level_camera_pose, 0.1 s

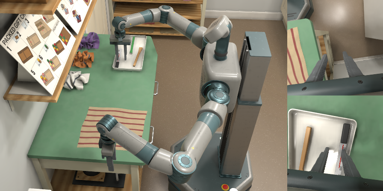R -167 1370 1810, -1 100 0, -100 -1 7, 40. L -164 1303 928, 0 100 0, -11 0 -99, 50. Base. Camera 2195, -1 69 73, 100 2 0
R458842703499600500400499507040 L459826482500600500489500401050 B500500500

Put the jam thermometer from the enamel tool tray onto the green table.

R460843702500600500400500507040
